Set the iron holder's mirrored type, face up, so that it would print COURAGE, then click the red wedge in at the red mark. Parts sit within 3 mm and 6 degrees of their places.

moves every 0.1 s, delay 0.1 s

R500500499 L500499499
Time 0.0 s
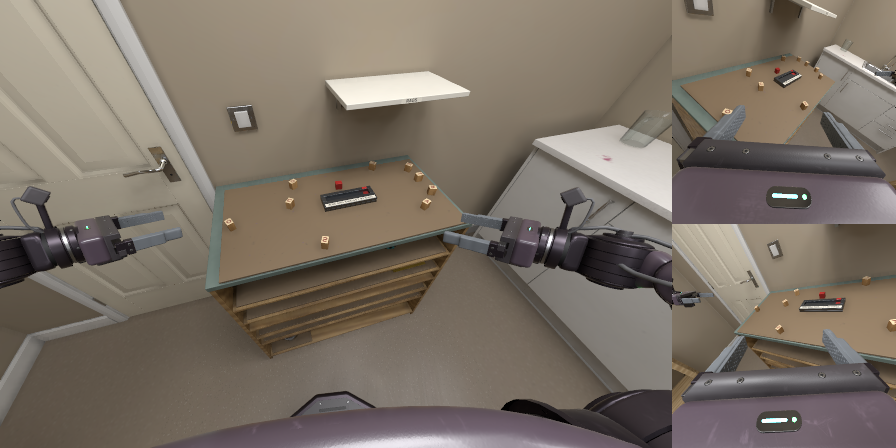C547 R558582329426531560567528569110e608593220 L409583332566534567575477438110e373580213

B501498501
R501499499 B503492505
B507484509
B511477514
B514470518
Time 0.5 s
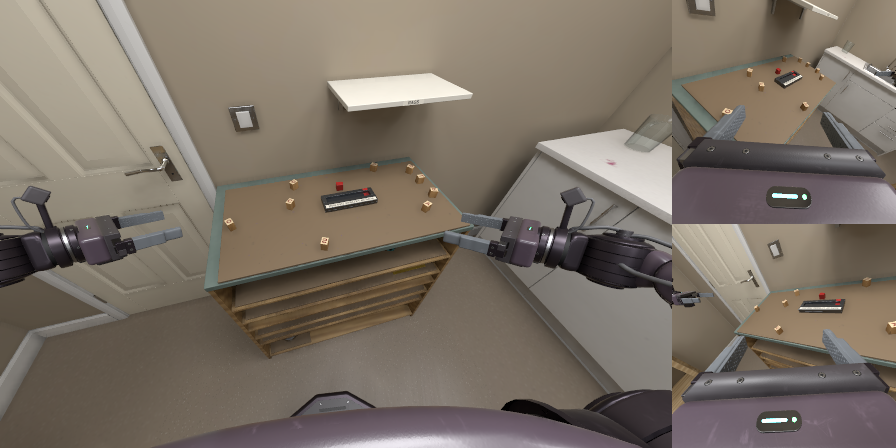C547 R559582329426531560567528569110e610593221 L409583333566534567575477438110e374580214

B517463521
R501500499 B519457525
B522452528
B524448531
B526444533
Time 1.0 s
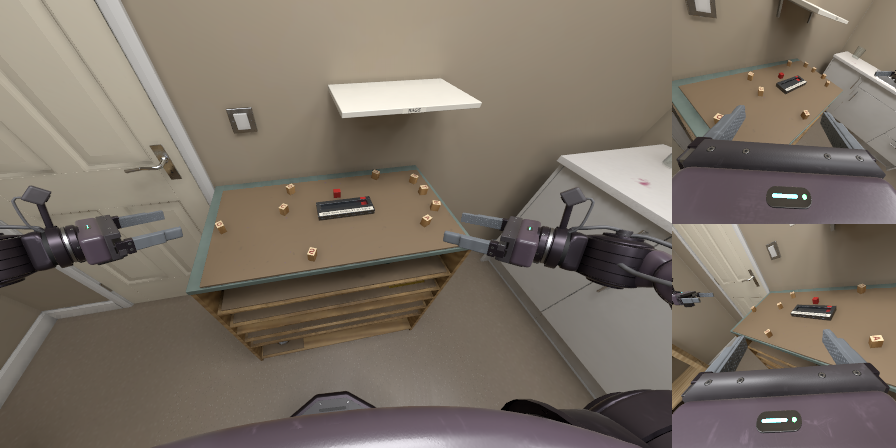C547 R558582329426531560567528569110e609593220 L409583333566534567575477438110e373580214

B528441535
B529439536
B529439536
B529439536
B528440536
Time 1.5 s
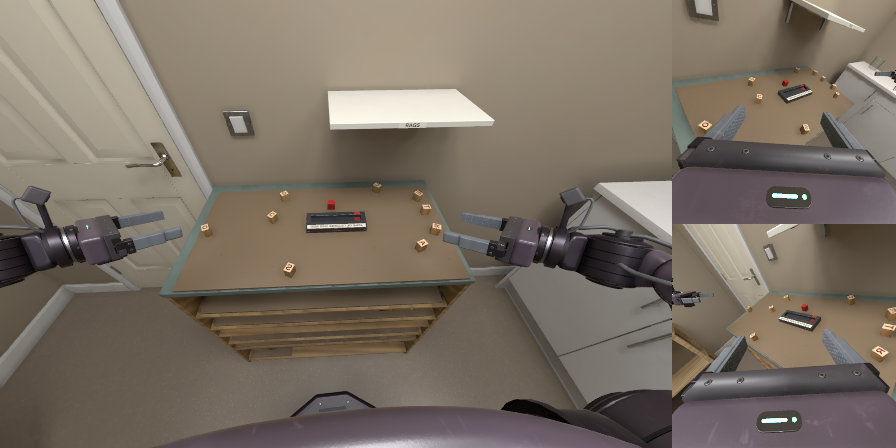C547 R558583329426531560567528569110e608593220 L408583332566534567575477438110e373580213

B527441535
B526444533
B525448531
B522453528
B519458525
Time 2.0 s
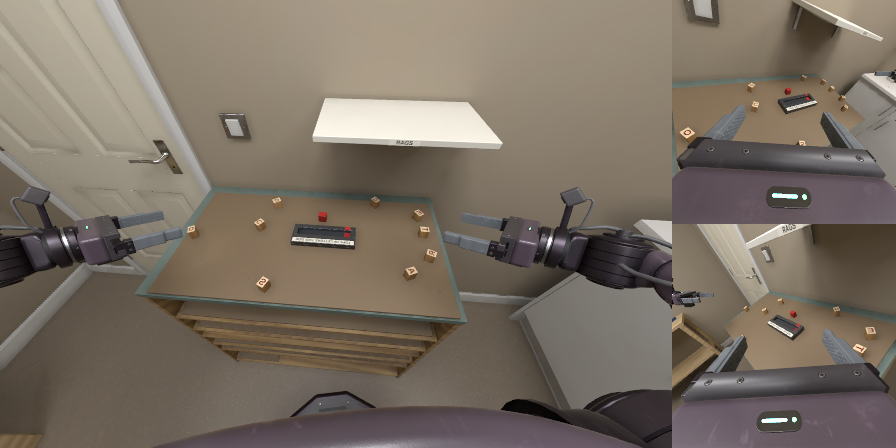C547 R558583329426531559567528569110e607593219 L408583332565535567575477438110e372580213

B517464521
B514470518
B510477514
B507484509
B504492504
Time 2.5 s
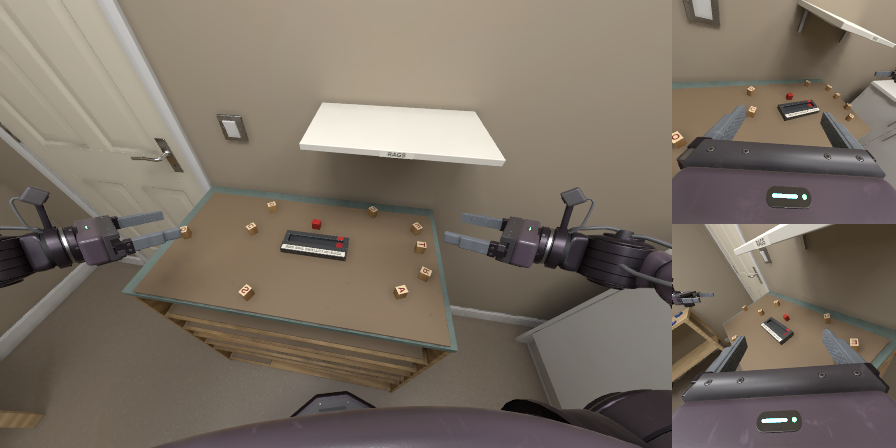C547 R558583328426530559567528569110e607593219 L408583332565535567575477438110e372580213

hold
L498500498
hold
hold
hold
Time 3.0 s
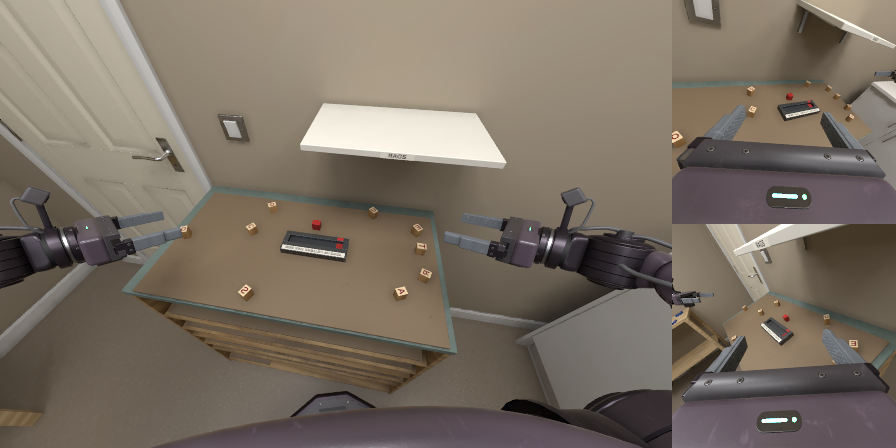C547 R558582329426531560567528569110e609593220 L409583332566534567575477438110e374580214

hold
hold
hold
L504509509500501502460
L509519520500503504460
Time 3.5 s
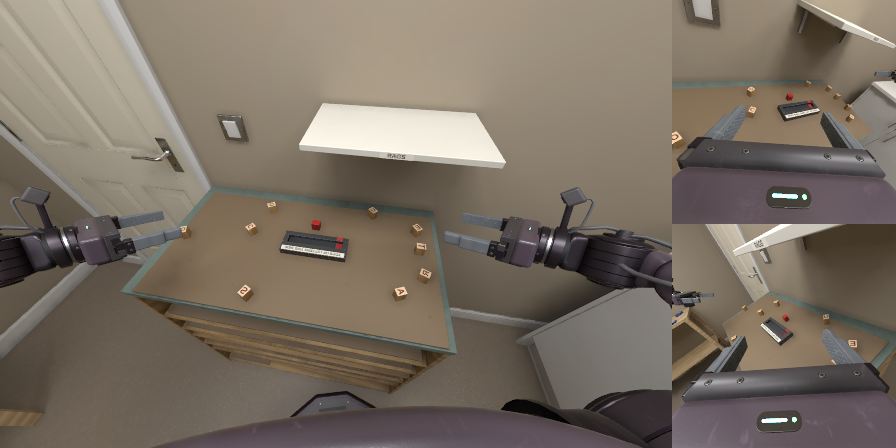C547 R558582329426531560567528569110e608593220 L409585334566535567575478438110e372578215

L510522524500503505460
L510522524500503506500e486468521
L510521523500503505460
L507518518500502504460e491470522
L504515514500501504463e497491520
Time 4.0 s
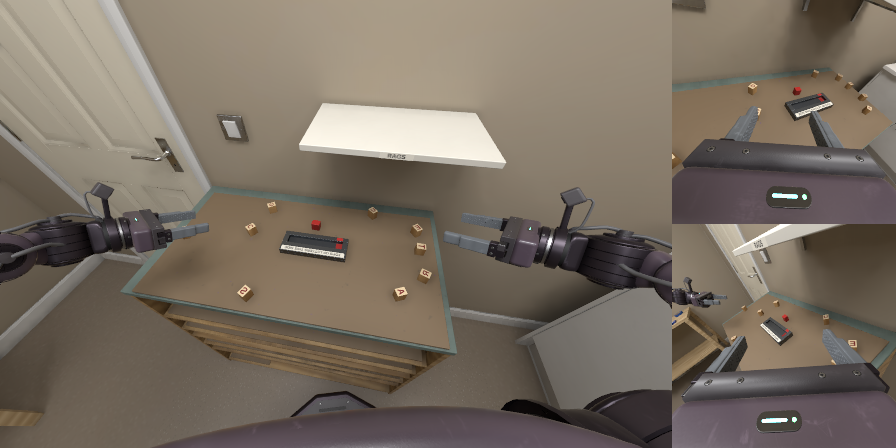C547 R558582328426531560567528569110e608593219 L415597347566542562573484433060e366562226

L503513513500501504500e502511519
L505513514500501503500e506525520
L507515515500501503500e509530523
L510522523500502505500e513531533
L513529532500504507500
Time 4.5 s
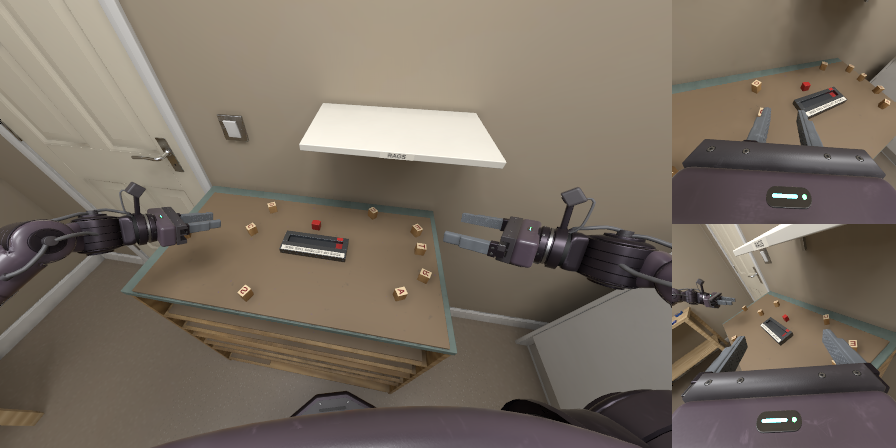C547 R558582329426531560567528569110e608593220 L418606357565546560572489431037e370574239

L515531535500504508500
L515530534500503508500
L512528529500503507500
L509524523500502506500
L505519514501501504500
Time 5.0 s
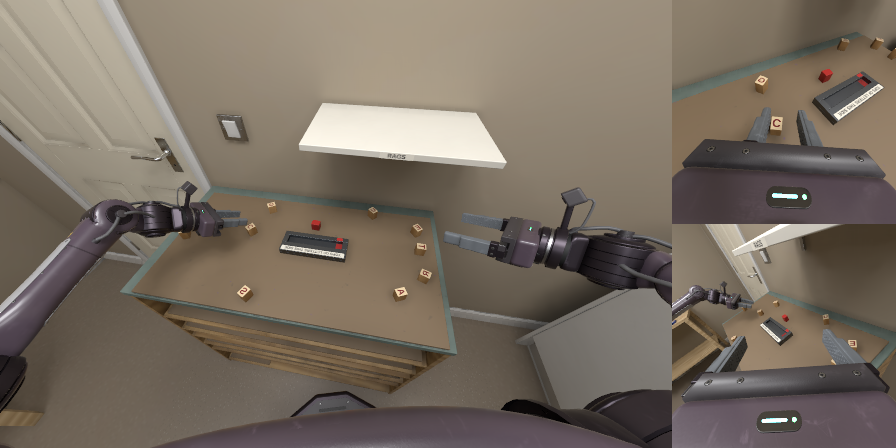C547 R558582328426531560567528569110e608593219 L425623375562555556568498426037e380582260

L502514506
L500507501
L500502499
hold
L500499499
L500501499
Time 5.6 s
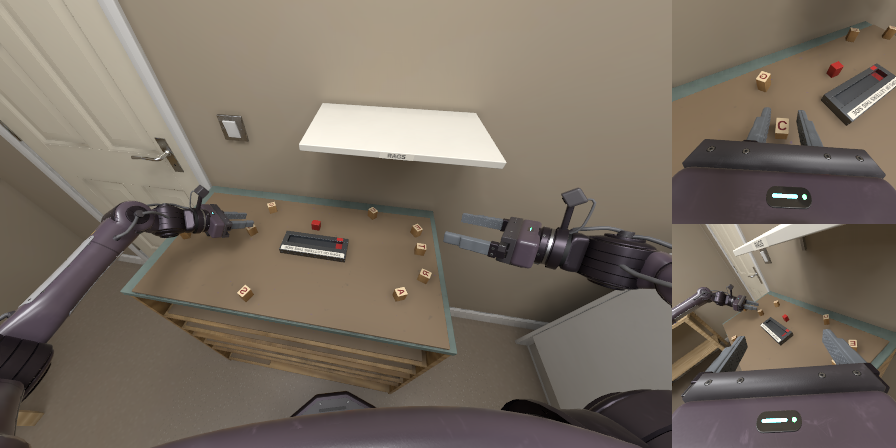C547 R558582328426531560567528569110e608593219 L426627377561556556567500426037e382583263

L500511499
L500521499
L499521499
L499515499500500501500
L500508499
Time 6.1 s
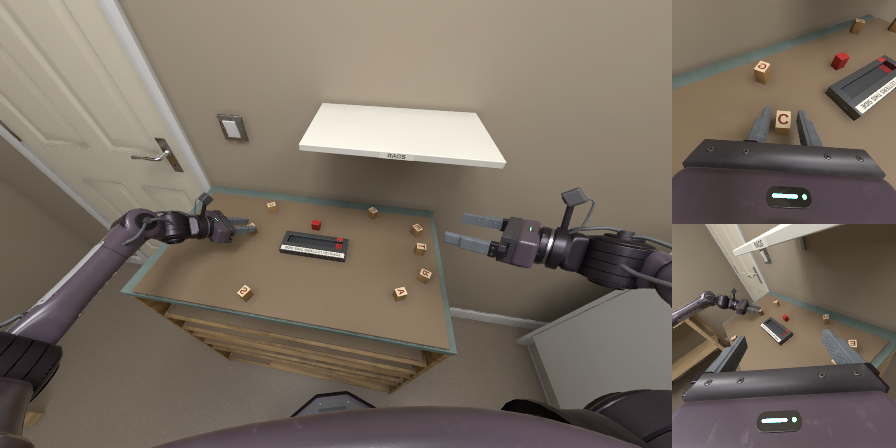C547 R558582328426531560567528569110e608593219 L426636377561556556567500426037e383585263

L501502499500500500500
hold
L500499499500500500480
hold
hold
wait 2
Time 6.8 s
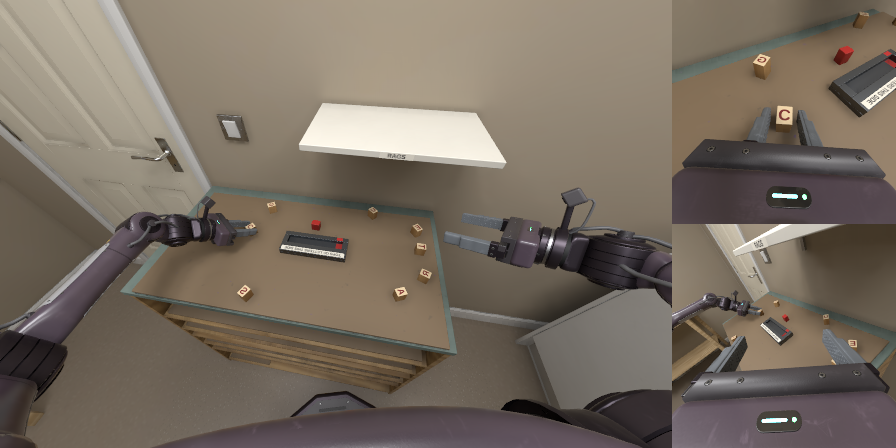C547 R558582328426531560567528569110e608593219 L426637377561556556567500426033e384585264

hold
hold
hold
L500496499500500500496
L500483499
L501470498500499500500
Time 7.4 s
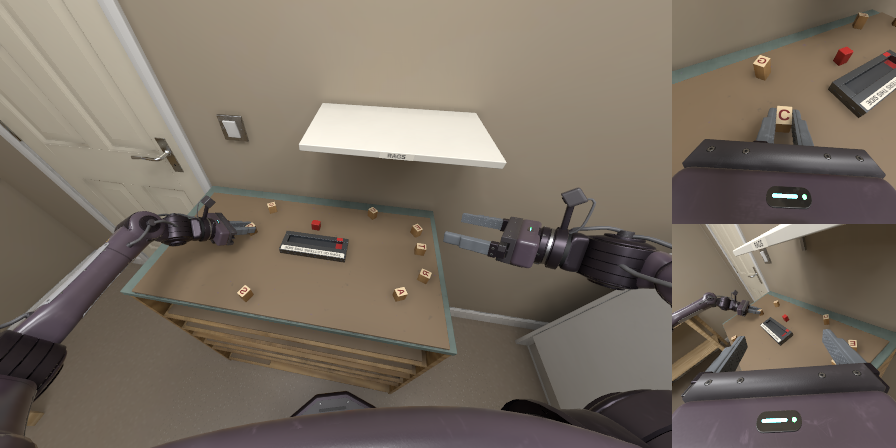C547 R558582328426531560567528569110e608593219 L426634377561556556567500426021e383585263

L509465496500496500500
L519468494500492500500
L528480492500487500500e499511486
L535493491500483500500
L537499491501482500500
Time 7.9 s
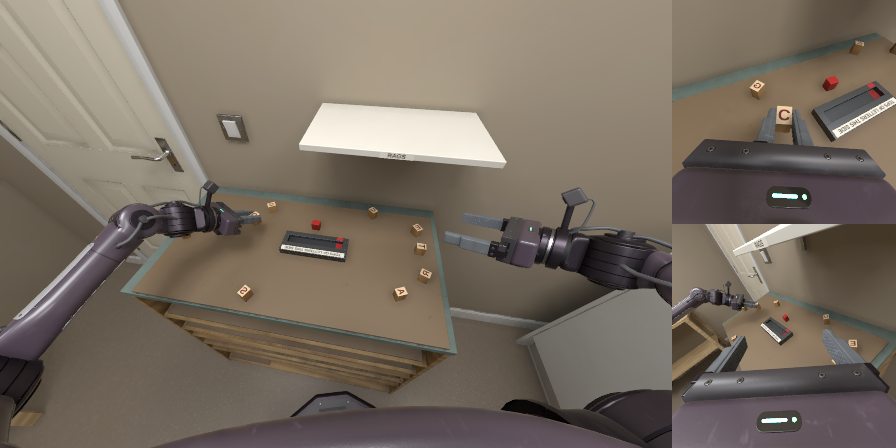C547 R558582328426531560567528569110e608593219 L438621374549557566581500441021e381587257

L536499490501482500500
L536500489500482500500
L535500490500483500500
L533500490501483500500
L529502490501484500500
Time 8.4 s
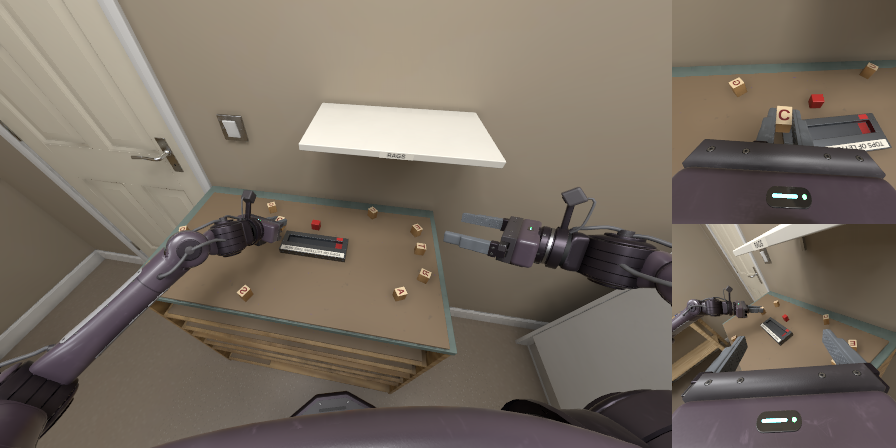C547 R558582328426531560567528569110e608593219 L457621369524556579596500471021e388597256

L518510493500489501500
L506517496500494501500
L499516498
L496511499
L497504499500500500500
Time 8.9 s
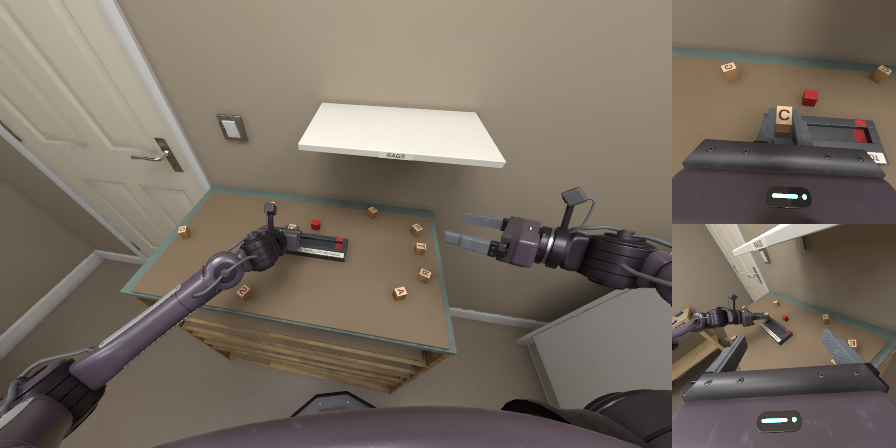C547 R558582328426531560567528569110e608593219 L462628367514556581598501482021e391600257

hold
hold
hold
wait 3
L499499498
hold
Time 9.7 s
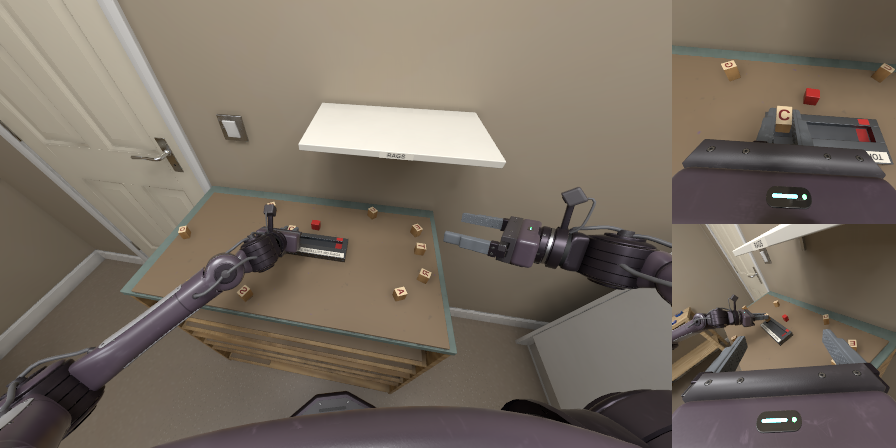C547 R558582328426531560567528569110e608593219 L462628367514556581598501482021e391600257

hold
L499499499
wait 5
L498504498
L496508498500499500500
L497509498
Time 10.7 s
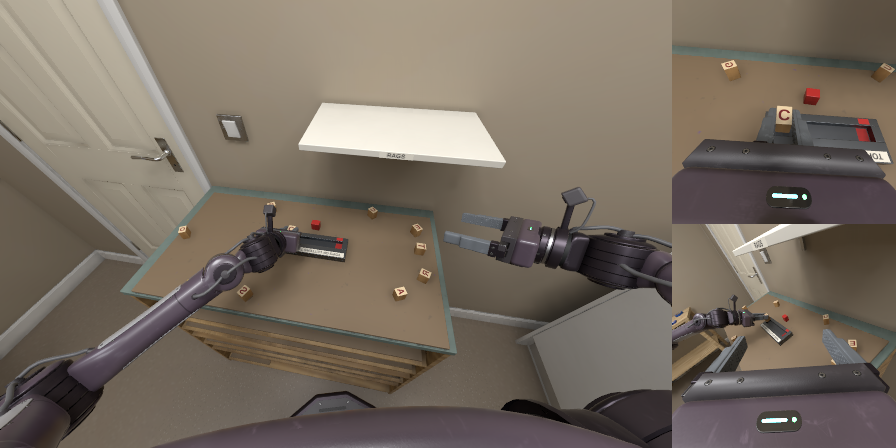C547 R558582328426531560567528569110e608593219 L461630366514556581598501483021e391600256

L498509499
L497509499
L496508499
L498505499
L498501499
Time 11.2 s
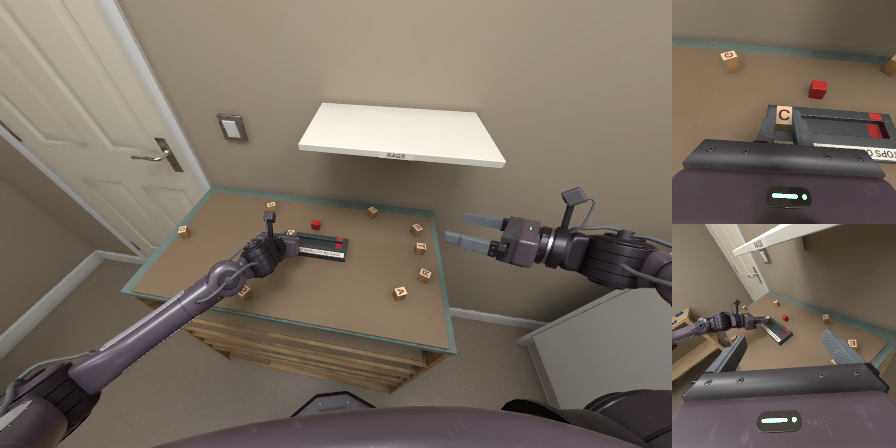C547 R558582328426531560567528569110e608593219 L460634366514556581599501483021e391600256

hold
hold
L498500499500500500510
L498500499500500500508
hold
hold
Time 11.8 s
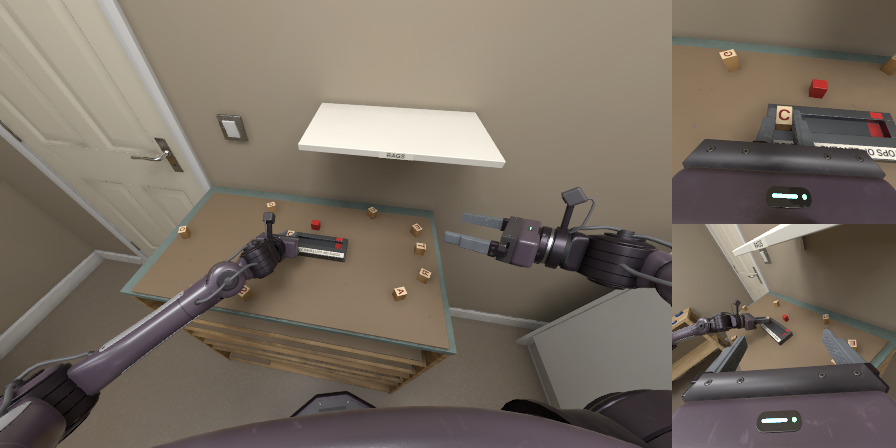C547 R558582328426531560567528569110e608593219 L460635366514556581599500483031e390600255

L500499499
hold
L500491499
L498477499
L486473500500498500508e497497497
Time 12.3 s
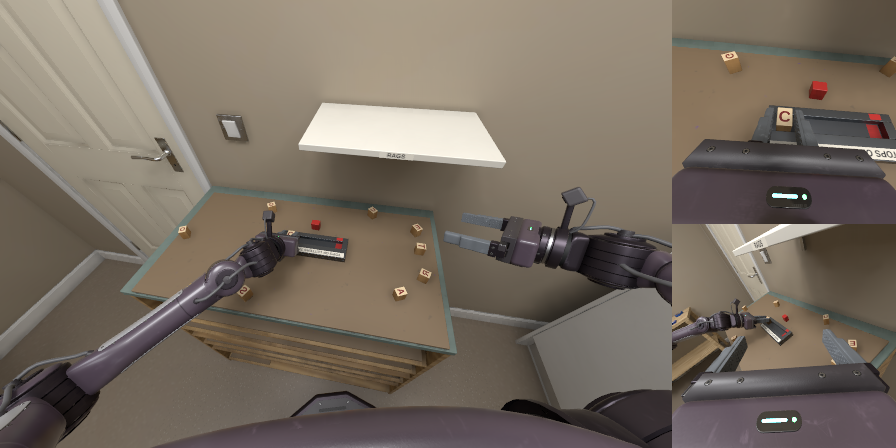C547 R558582328426531560567528569110e608593219 L460630366514556581599501483029e390599256

L466480502500495500500e491495491
L453490502500493500500
L448495503500493499500
L447499504500493499500
L446500504500492500500
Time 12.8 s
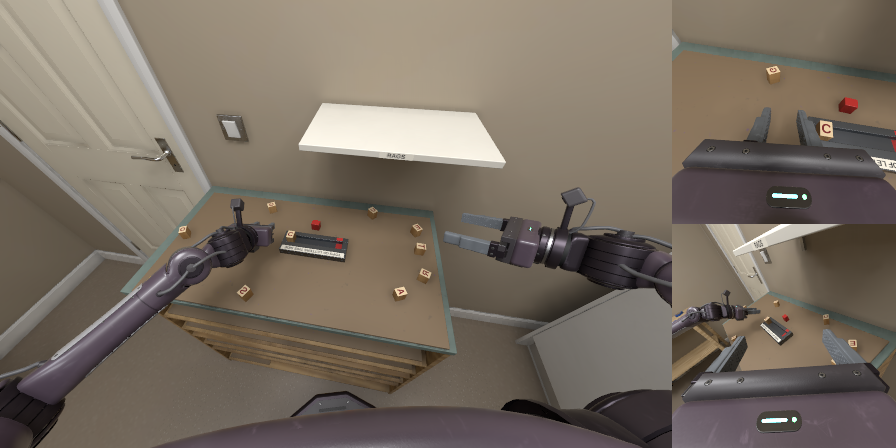C547 R558582328426531560567528569110e608593219 L436625369504556583600500495037e383594249

L447499503500492500500
L448499503500492500500
L447499504500492500500
L447500503500492500500
L447500503501492500500e494493493
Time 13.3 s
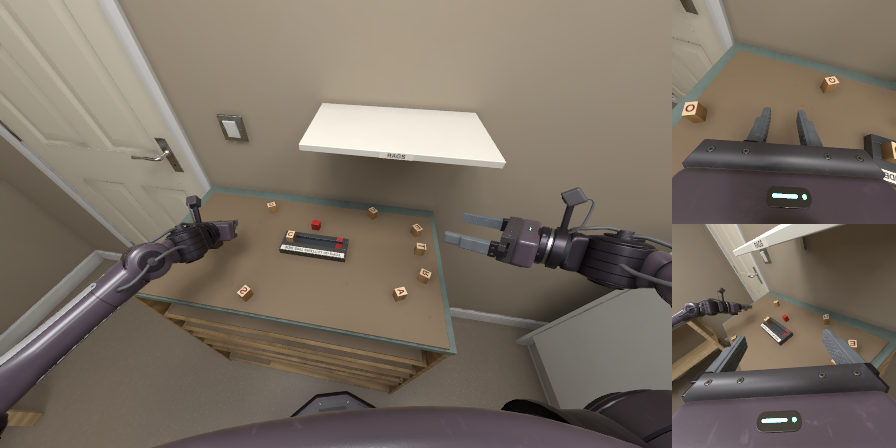C547 R558582328426531560567528569110e608593219 L406625371492556582599500510037e376586244

L447500503500493500500e496495494
L448499503500493500500e496493497
L448499502500492501500
L452500502500492500500
L460503502500494500500
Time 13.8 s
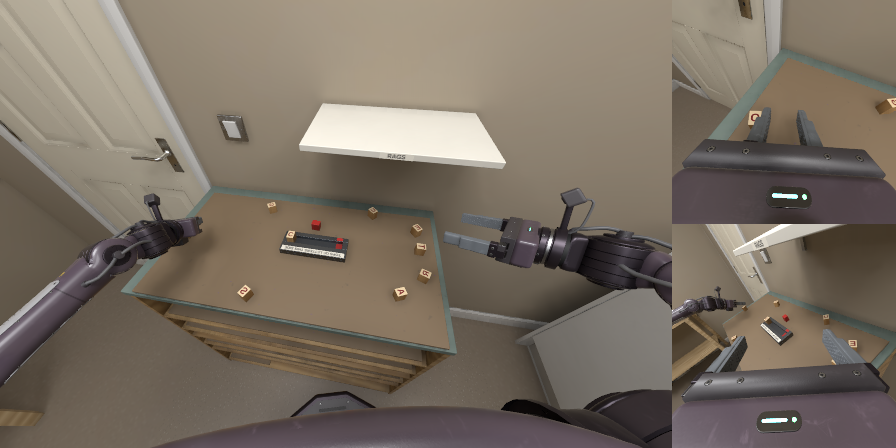C547 R558583328426531560567528569110e608593219 L377625374480556580597499524037e374583242

L472507501500496500500
L485511500
L495511499501499501500
L499505499
hold
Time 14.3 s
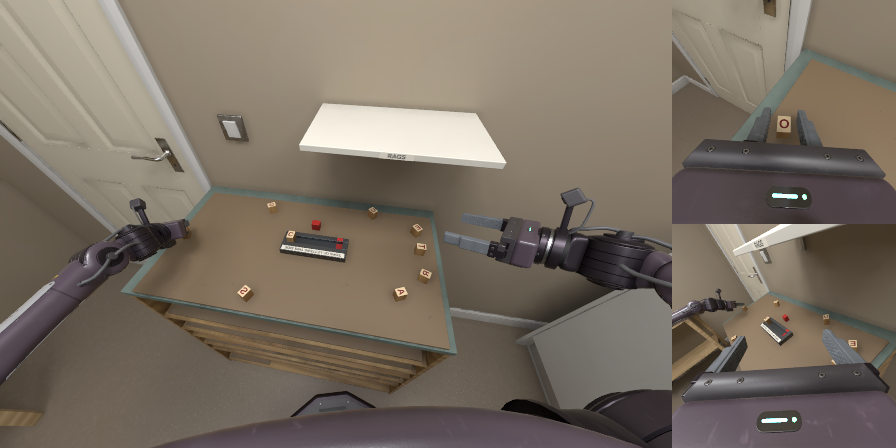C547 R558583328426531560567528569110e608593219 L369630374477556580596500528037e374583242

hold
L501499499
hold
hold
L502499499
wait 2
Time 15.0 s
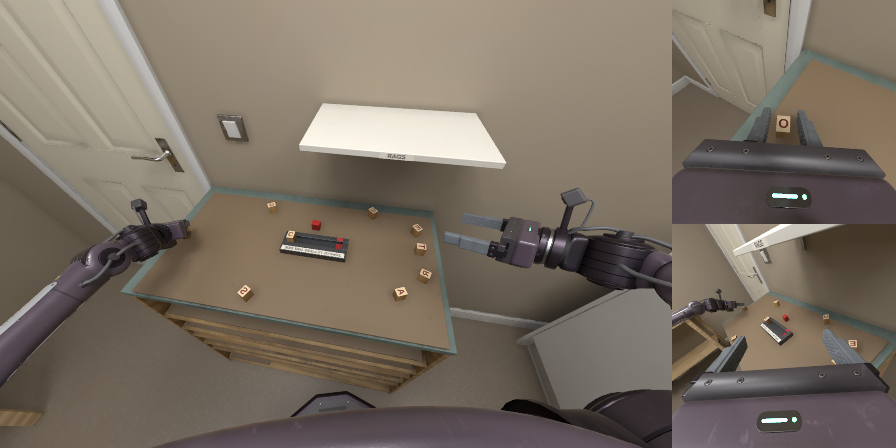C547 R558583328426531560567528569110e608593219 L369630374476556580596500528037e374583242

hold
L501508499
L501516499499500499500
L502516499
L501510499
hold
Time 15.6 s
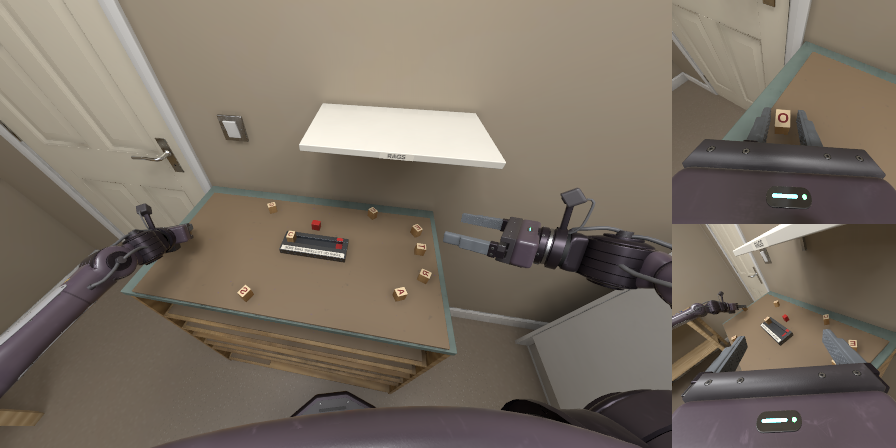C547 R558583328426531560567528569110e608593219 L370636374477557579596499528037e376586243

L500501499
hold
L500499499500500500480
hold
hold
hold
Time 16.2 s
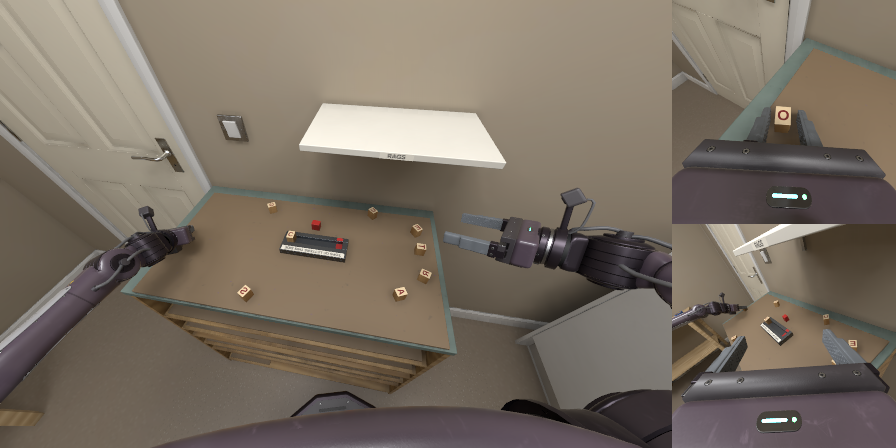C547 R558583328426531560567528569110e608593219 L370637374477557579596500528037e376586243

hold
hold
hold
hold
L501491499500499500496
L500477499
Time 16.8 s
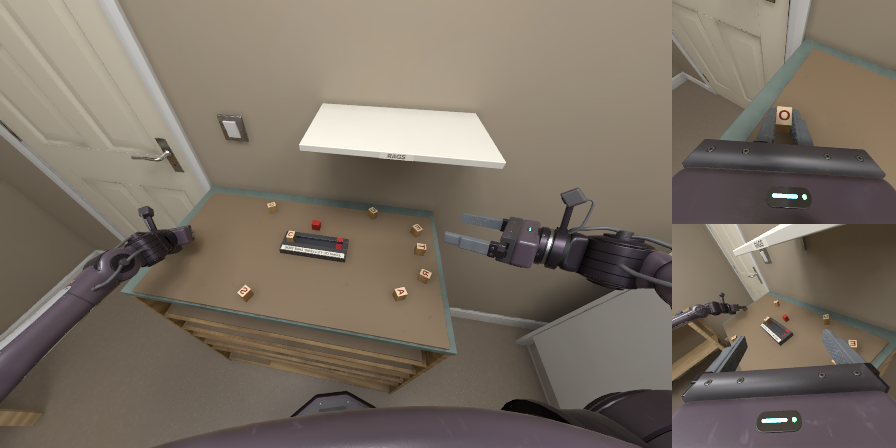C547 R558583328426531560567528569110e608593219 L370637374477557579596500528021e375585243

L507467498500501500500
L520464497500503500500
L533473496500504500500
L545487496500506500500
L552497495500507500500e506511502
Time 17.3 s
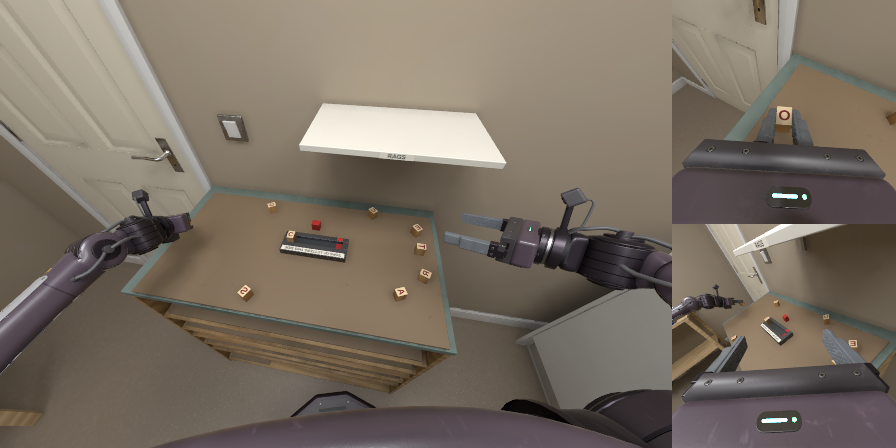C547 R558583328426531560567528569110e608593219 L381621373480557580597499524021e373582243

L554499495501507500500
L553500495501507500500
L553499494500507500500
L552498494500507500500
L552499495500507500500
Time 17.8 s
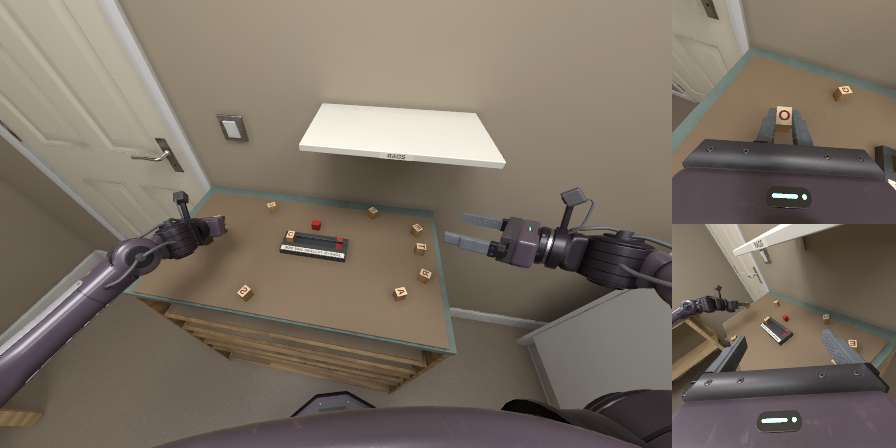C547 R558583328426531560567528569110e608593219 L410621371491556582599500511021e377588245

L553500495500507500500
L553499494500507500500
L553499494500507499500
L552499494501507500500
L552499494501507500500
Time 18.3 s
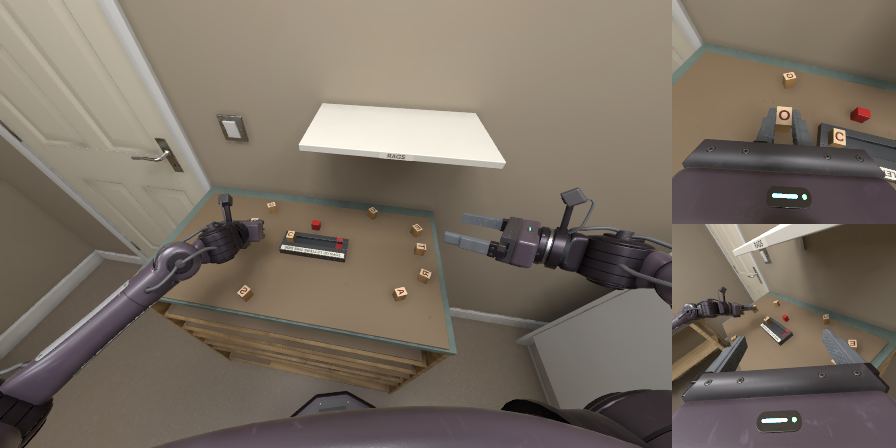C547 R558583328426531560567528569110e608593219 L440621368502556583600499498021e385595252

L552499494500507500500e521514516
L550499494500507500500
L548500495500506499500
L537506496500505499500
L518516497500503500500
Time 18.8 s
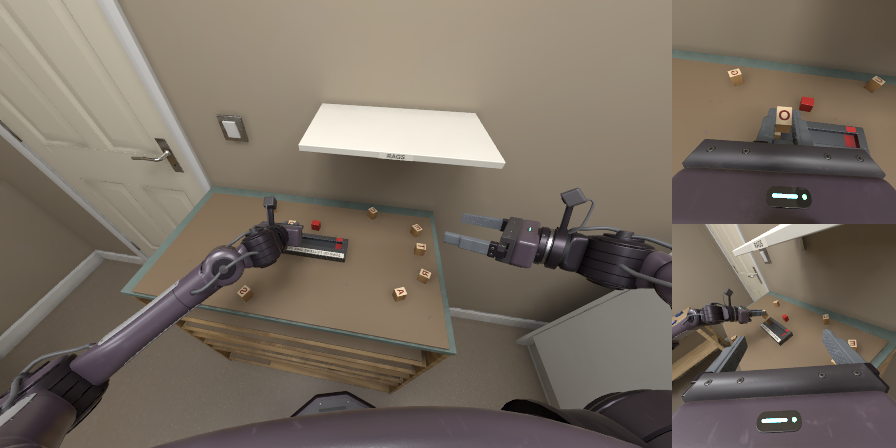C547 R558583328426531560567528569110e608593219 L468622365513556582599499485021e395600261

L504518498500502500500
L498513499
L497507499
hold
L499500499
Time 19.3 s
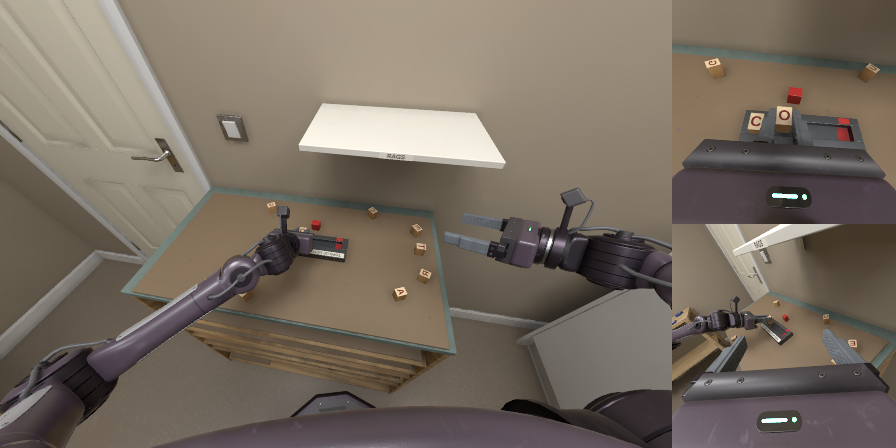C547 R558583328426531560567528569110e608593219 L471629365514556581599499483021e394600261

hold
hold
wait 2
L498499498
hold
hold
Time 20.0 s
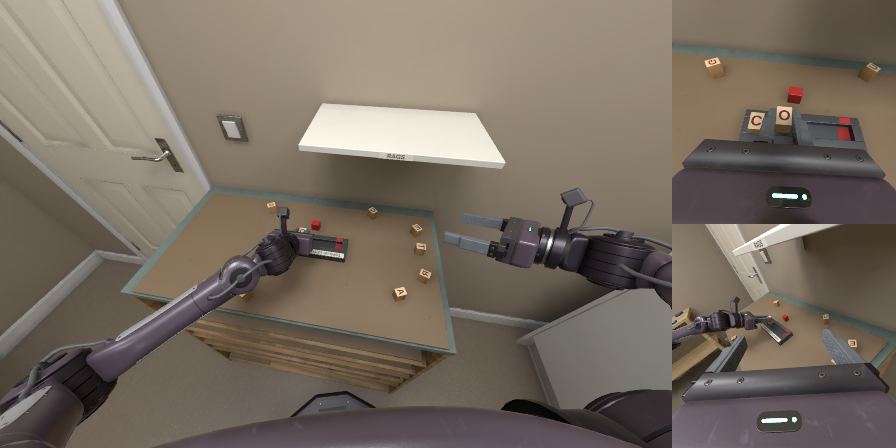C547 R558583328426531560567528569110e608593219 L470629365514556581599500483021e394600261

hold
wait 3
L498503499
L497506499
L498508499
L499508499
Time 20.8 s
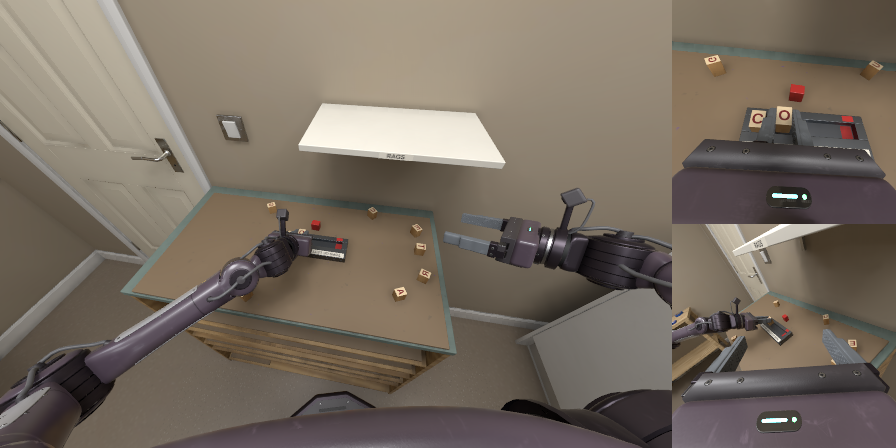C547 R558583328426531560567528569110e608593219 L470631365514556581599500483021e394600260

L499508499
L499507499
L499505498
hold
hold
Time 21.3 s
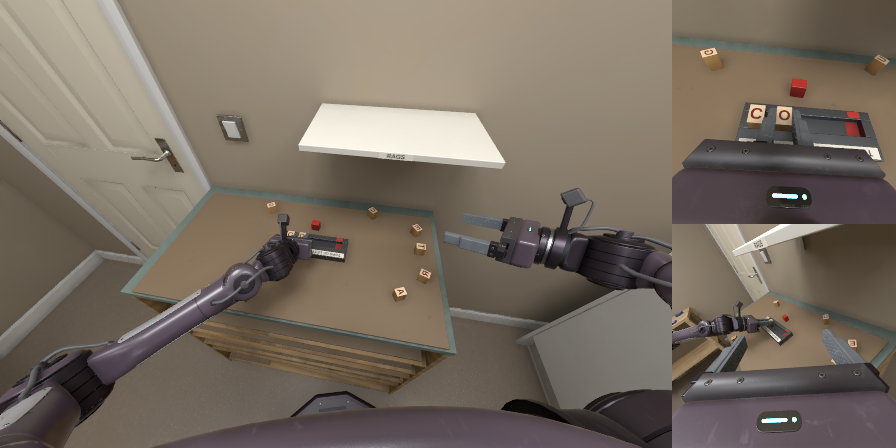C547 R558583328426531560567528569110e608593219 L469634365514556582599500483021e393600260

L499500499500500500510
L499500499500500500508
hold
hold
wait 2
R497502503500503499460 L499491498
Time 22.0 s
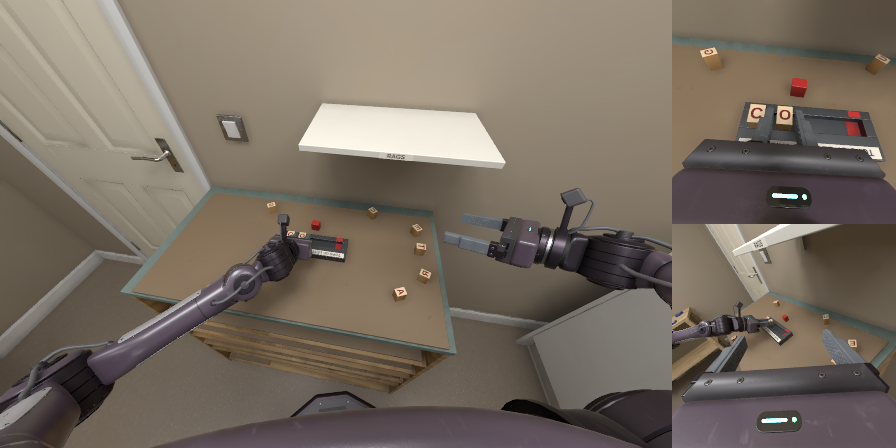C547 R558583328426531560567528569110e608593219 L469635365514556581599500483029e393600260

R494506511500508498460 L499476498
R491510519499512496460 L491470491500501500500
R490513524498515495500 L477473478500504500500e480493478
R489514525499517495460 L467480469500507500500
R488514524499518495463 L463485465500508500500
